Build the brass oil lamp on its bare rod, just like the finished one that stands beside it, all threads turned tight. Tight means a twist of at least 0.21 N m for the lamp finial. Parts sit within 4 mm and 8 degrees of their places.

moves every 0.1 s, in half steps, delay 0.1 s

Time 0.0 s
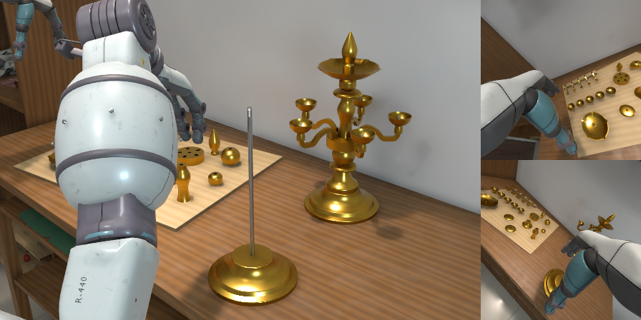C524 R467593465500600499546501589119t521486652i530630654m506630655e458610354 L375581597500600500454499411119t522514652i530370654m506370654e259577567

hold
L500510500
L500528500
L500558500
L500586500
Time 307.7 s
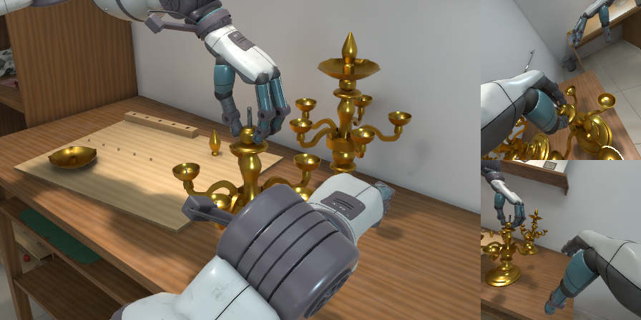C524 R524594389503586551564459565119t521486652i530630654m506630655e427631314 L502587472503600499414503552026t522465653i534419654m509420654e396535565

hold
Lt501501500i500499500m500499500
Li500499500
Lt500503500i500497500m500497500
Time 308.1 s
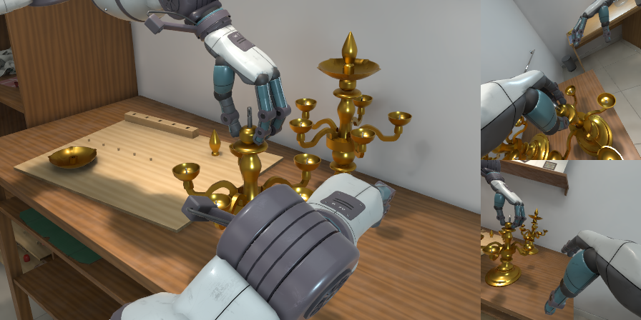C524 R524594389503586551564459565119t521486652i530630654m506630655e426631314 L502587472503600499414503551030t522468653i534417654m509418654e396534565

Lt500507500i500493500m500492500
Lt499509500i500492500m500490500
Lt499506500i500495500m500493500
Lt499502500m500498500
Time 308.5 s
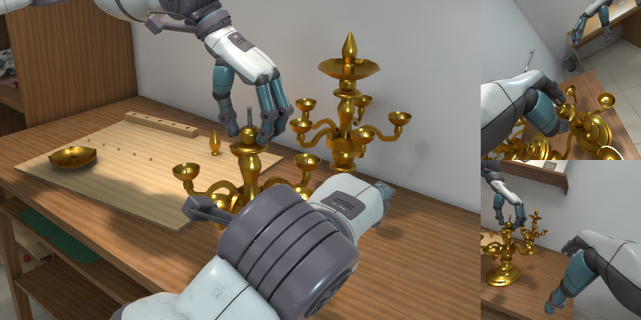C524 R524594389503586551564459565119t521486652i530630654m506630655e427631314 L502587472503600499414503551045t522475653i534410655m509410654e396534565

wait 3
L505494509
L512488521
L523478539
L530472549
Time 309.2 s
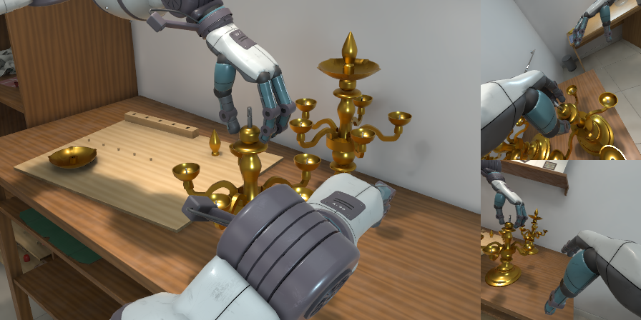C524 R524594389503586551564459565119t521486652i530630654m506630655e427631314 L503586473503600499414503551046t521475653i534409655m509409654e396534565

L529472544
L519482532
L508492514
L503496506500500500500
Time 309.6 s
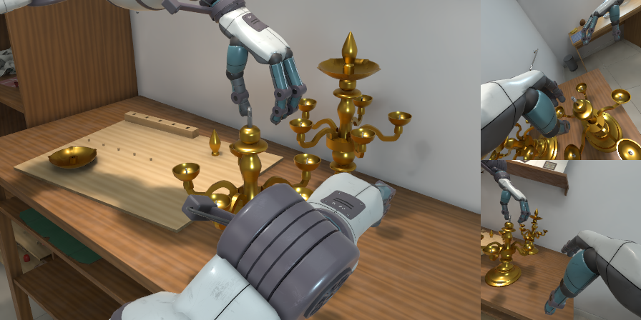C524 R524594389503586551564459565119t521486652i530630654m506630655e427631314 L508581482503600499414503552046t521475653i534409655m509409654e395534566

hold
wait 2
Lt500501501i499498501
Lt500509502i497488502m499510496
Lt500521502i494477502m498526476
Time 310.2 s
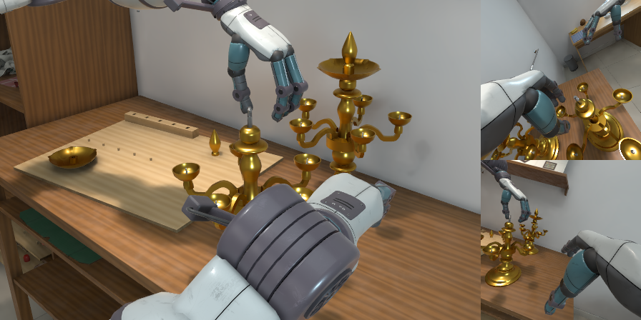C524 R524594389503586551564459565119t521486652i530630654m506630655e427631314 L508581482503600499414503552046t521476653i534409655m509409654e395534566

Lt500532499i494470499m499535452
Lt501526498i492477497m500525446
Lt500519497i493484496m501510465
Lm501502488
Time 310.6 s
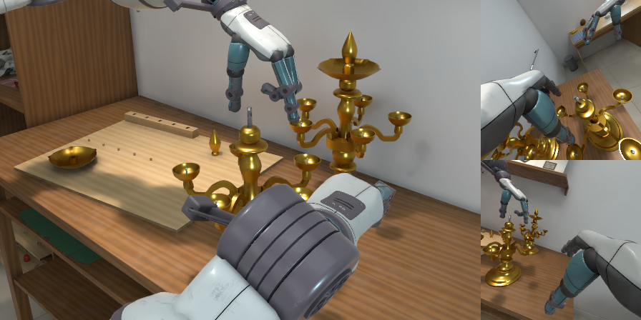C524 R524594389503586551564459565119t521486652i530630654m506630655e427631314 L508581482503600499414503552073t521505654i527378655m508444609e395534566

Lm501500496
hold
L500494506t500495501i499503501
L500482514t500491501i499507502e493486504
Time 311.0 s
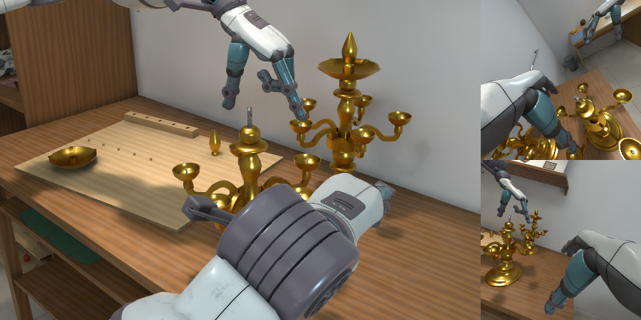C524 R524594389503586551564459565119t521486652i530630654m506630655e427631314 L508581482503600499414503552085t521513652i522370653m509446594e395534566

L498456532t500489501i500510502e484478510
L495430555t500489500i500511501e477472514
L491408575t500489500i500510500e470468518
L490398587501500501500t500489500i500510499e469464516
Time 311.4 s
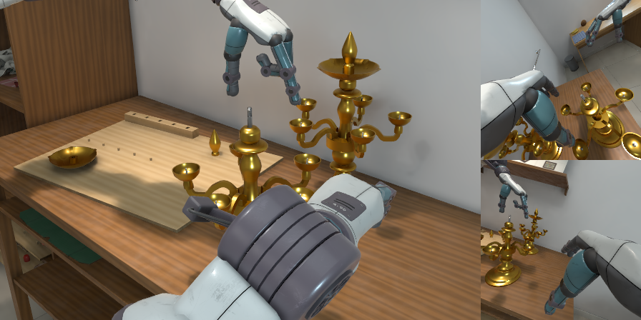C524 R524594389503586551564459565119t521486652i530630654m506630655e427631314 L508573488503600499414503552068t521501653i522381655m509446593e392531568

L484398593t500490500i500510500e463466519
L472402596t500490495i500510497e456468523
L457416600t502489487i501510491e446474530
L441428603500500503500t502490484i502510486e433482537
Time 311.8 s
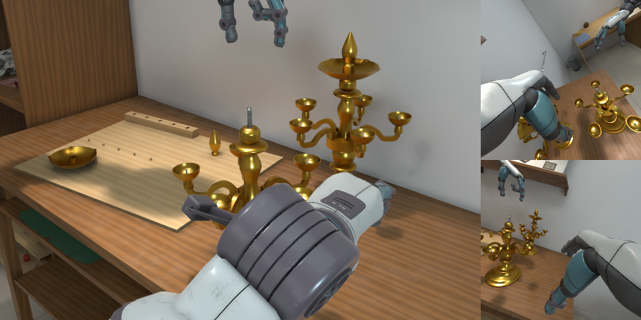C524 R524594389503586551564459565119t521486652i530630654m506630655e426631314 L504553506502600500414502552048t521488652i522394654m509446593e384524572

L428436605i503509484e428486538
L420448604t501494491i502509489e421496542
L414452601t501493495i502510494e414494538
L410460600t500490497i501510499e409498538
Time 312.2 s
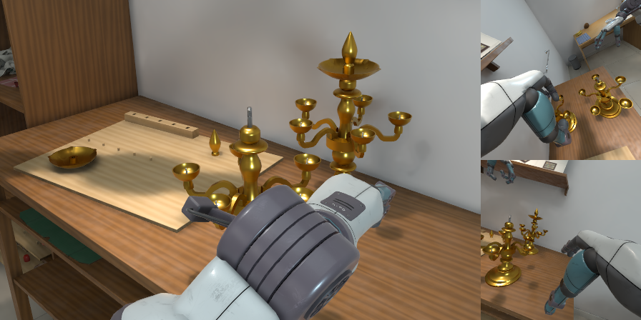C524 R524594389503586551564459565119t521486652i530630654m506630655e427631314 L490540527502600499414502552030t524478636i525408637m509446593e369522580

L405468597t500491499i501505500e412506535
L402472597501500504500i501505500e410508531
L402476597t500499500i500503500e412508526
L400476595t500501500e410506522
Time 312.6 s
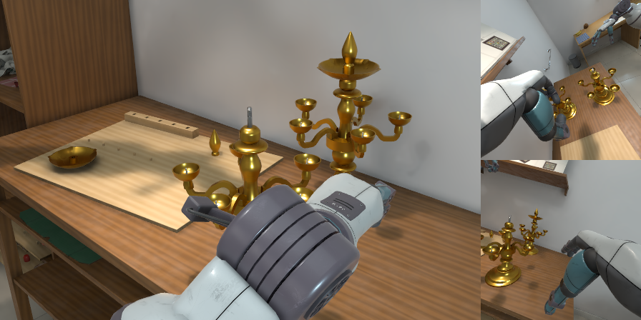C524 R524594389503586551564459565119t521486652i530630654m506630655e427631314 L471533547502600499414502552015t524467633i526417635m509446593e350523587

L399480594t500499500e410510519
L397484595t500497500e413516517
L397490595t500498499i500503499m500500499e413520514
L396502594501500504500t500499500i500501500e409520509
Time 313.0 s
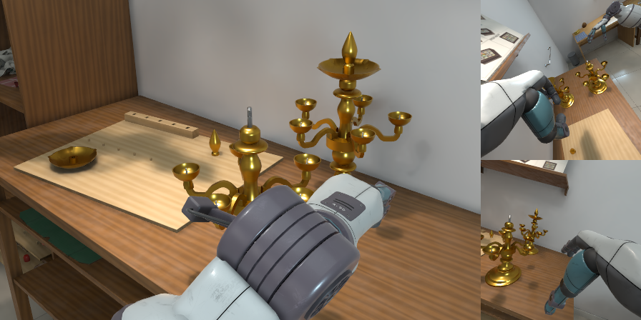C524 R524594389503586551564459565119t521486652i530630654m506630655e427631314 L451528565501600500415501552013t524466633i526419635m509446593e331525591

L396524591i500501500e409524507
L396540585t500499500i500499500
L401558576t500499500i500499500m500500501
L408576566
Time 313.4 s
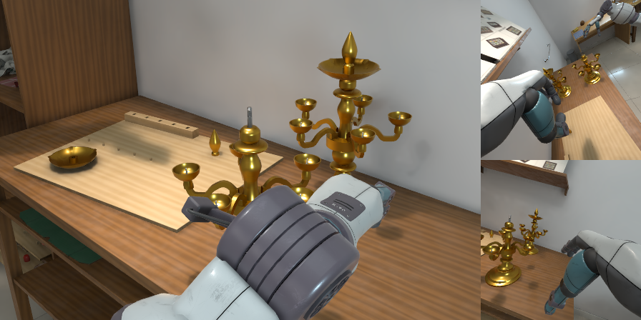C524 R524594389503586551564459565119t521486652i530630654m506630655e427631314 L430531584500600500415500552011t524465633i526421635m509446592e312531593

L418598553
L428612541501498504500e408540488
L437622527e411534483
L449628516
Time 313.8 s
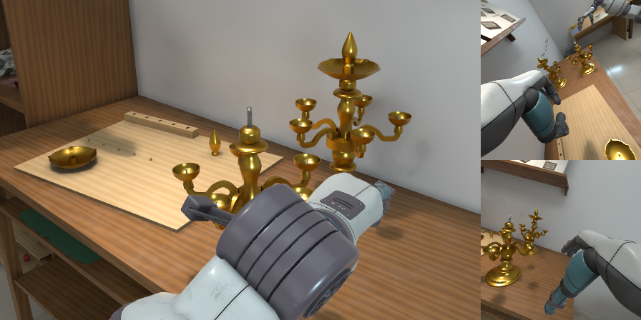C524 R524594389503586551564459565119t521486652i530630654m506630655e427631314 L413550595499600500414499552011t524464633i526420635m509446593e293540591

L455632508
L460634505
L463634502
L463636502
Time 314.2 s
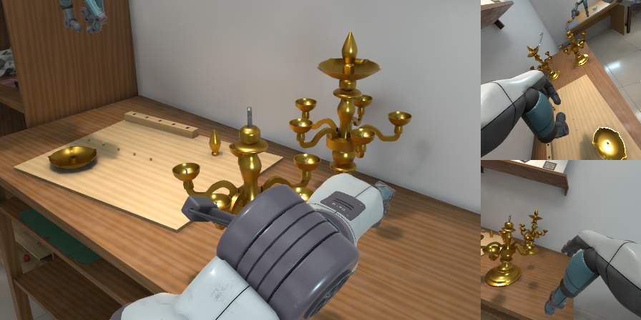C524 R524594389503586551564459565119t521486652i530630654m506630655e426631314 L403576597498600501414498551011t524464633i526420635m509446593e278546588

L463634502
L462636501501500501500
L462634501
L463636502
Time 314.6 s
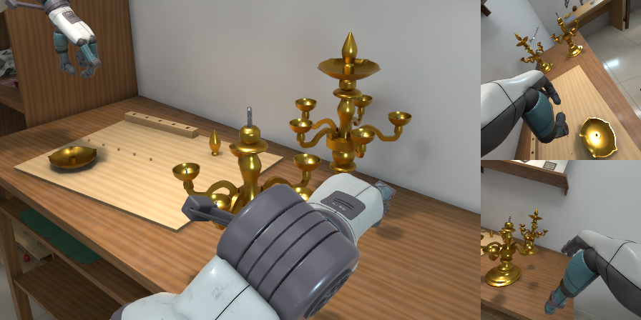C524 R524594389503586551564459565119t521486652i530630654m506630655e427631314 L395603597498600501414497551011t524464633i526420635m509446593e269550584

L463634502
L463636502
L467630501
L476624501501500501500
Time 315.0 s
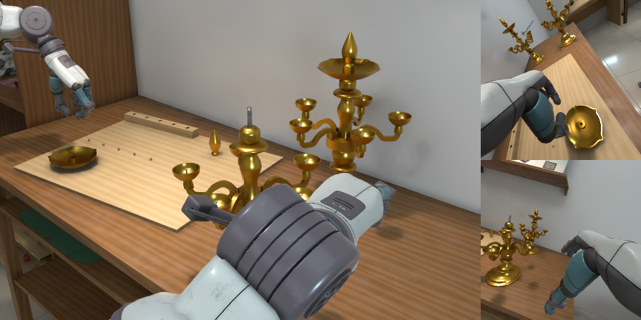C524 R524594389503586551564459565119t521486652i530630654m506630655e427631314 L388630598497600501414497551011t524464633i526420635m509446593e265551582

L486600500
L494570500
L497538500
L499516499
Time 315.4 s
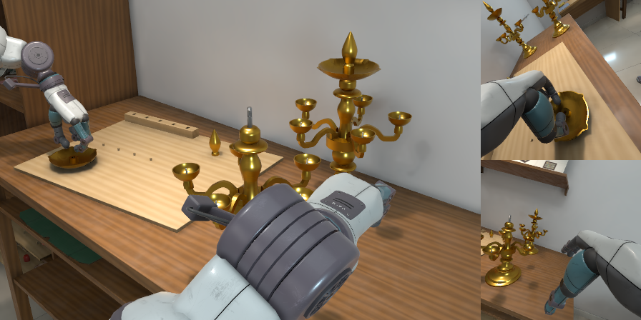C524 R524594389503586551564459565119t521486652i530630654m506630655e427631314 L384651598496600501414496551011t524464633i526420635m509446593e267554583

L500502500
hold
hold
hold
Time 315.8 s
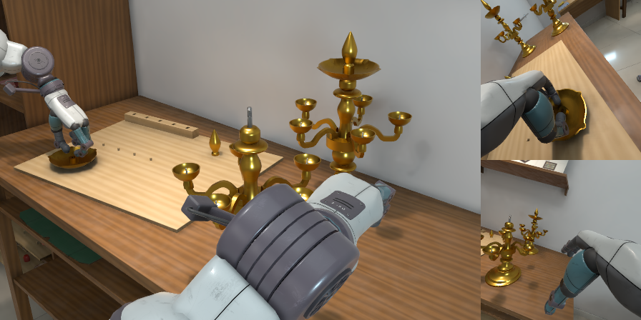C524 R524594389503586551564459565119t521486652i530630654m506630655e427631314 L384653598497600502414496551011t524464633i526420635m509446593e268554583

hold
L500510500
L501520499
L501526499499500499500
L503522500
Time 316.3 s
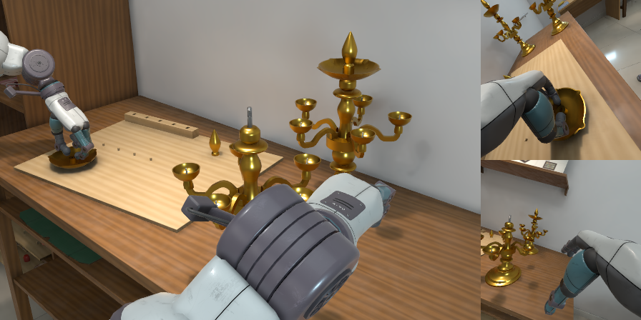C524 R524594389503586551564459565119t521486652i530630654m506630655e427631314 L384656597497600502414496551011t524464633i526420635m509446593e268554583

L500516500
hold
hold
L500500500t500499500i500501500
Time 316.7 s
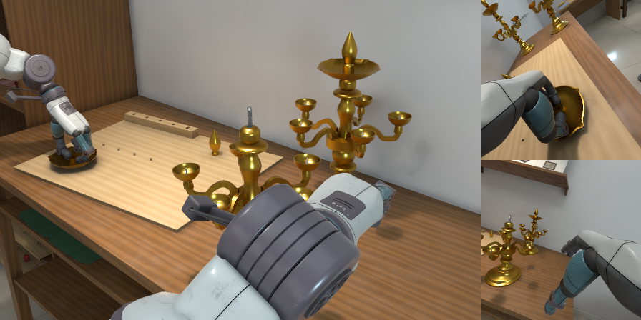C524 R524594389503586551564459565119t521486652i530630654m506630655e427631314 L385658597497600501414497551011t524464633i526420635m509446593e269555584

Lt500496500i500505500
hold
Lt500501500i501505500
Lt501496498i501504498m500500498
Lt501490495i502509495m500501496
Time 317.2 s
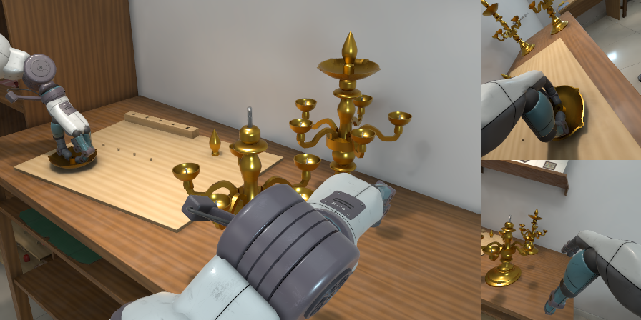C524 R524594389503586551564459565119t521486652i530630654m506630655e427631314 L385658598497600501414497551008t524463634i526423636m509446593e269555584

Lt502484493i503513493
Li502513493m500500496
L500498500t502484494i502514493m500500496
L500488500m500500496
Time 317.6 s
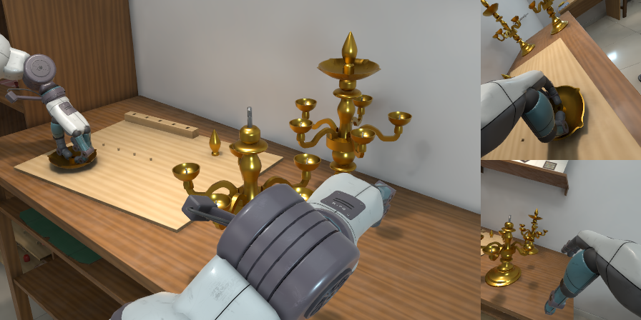C524 R524594389503586551564459565119t521486652i530630654m506630655e427631314 L385658598497600501414497551006t524461632i527424635m509446589e269555584

L500476500m500500496
L500462500i503515492m500500496
L501456499
L500466500m500500496
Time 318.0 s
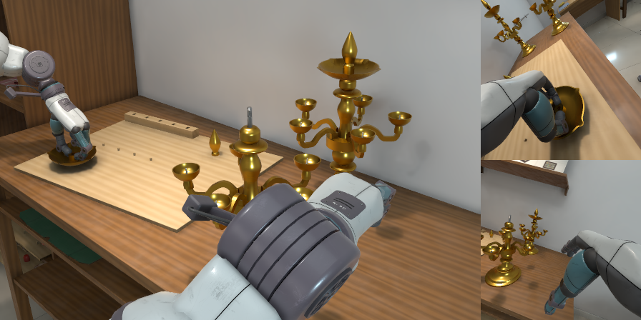C524 R524594389503586551564459565119t521486652i530630654m506630655e427631314 L385655598497600501414497551005t524461633i526423636m509446584e268554583

L500484500
hold
Lm500499498
hold
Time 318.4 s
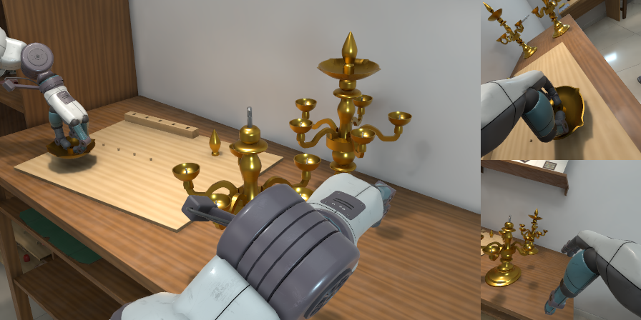C524 R524594389503586551564459565119t521486652i530630654m506630655e427631314 L385651598497600501414497551005t524461633i526423636m509446580e267553583

L500488497
L502476496
L515462483500502500500
L533458463500504500500
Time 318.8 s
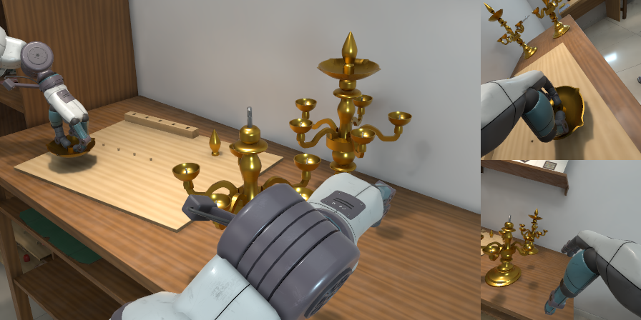C524 R524594389503586551564459565119t521486652i530630654m506630655e427631314 L385649597497600501414497551006t524461633i526423636m509445579e266553583

L555454442500506500500
L569450428500506500500
L575448420497506500500
L577448415497508500500
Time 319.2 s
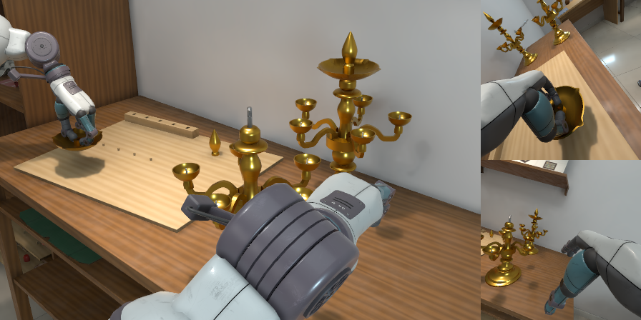C524 R524594389503586551564459565119t521486652i530630654m506630655e427631314 L394641588497600501416497554006t524461633i526423636m509445579e270554584

L575448417499508499500
L575446417499508499500e562506521
L575446417499508499500e570502521
L577444418499508499500e576502521
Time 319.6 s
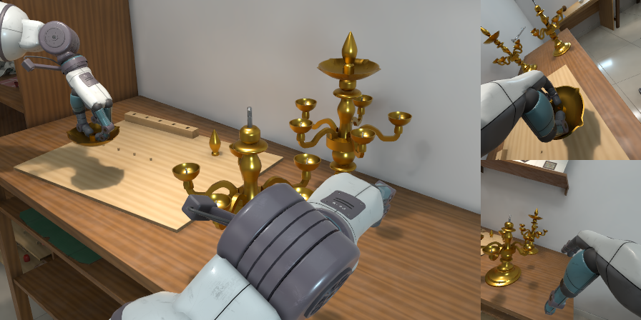C524 R524594389503586551564459565119t521486652i530630654m506630655e427631314 L409631571498600501419498558006t524461633i526423636m509445579e281557588

L575446417499508499500e582506519
L575448417499506499500e587506516
L575446417499506499500e593502513
L574448418499508499500e596500511
